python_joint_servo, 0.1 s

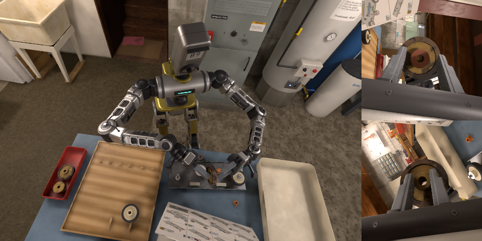R joints 92 40 -79 104 -122 38 140, 576 -24 248, 71 63 -33, -37 -6 -92, 25. L joints 66 40 -60 84 -22 31 3, 584 49 240, 36 -92 15, -13 10 99, 48. Torso joints 356. Base. Camera 776 -221 1014, -53 17 -83, 23 97 5
right.servo_j([1.599, 0.706, -1.384, 1.819, -2.137, 0.658, 2.441])
right.gripper.move(0.025)
left.servo_j([1.154, 0.693, -1.055, 1.466, -0.385, 0.539, 0.048])
left.gripper.move(0.048)
torso.move(0.356)
base.move(0.000, 0.000, 0.000)

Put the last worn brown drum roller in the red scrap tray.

right.servo_j([1.599, 0.707, -1.383, 1.820, -2.138, 0.657, 2.442])
right.gripper.move(0.016)
left.servo_j([1.164, 0.670, -1.069, 1.474, -0.396, 0.506, 0.057])
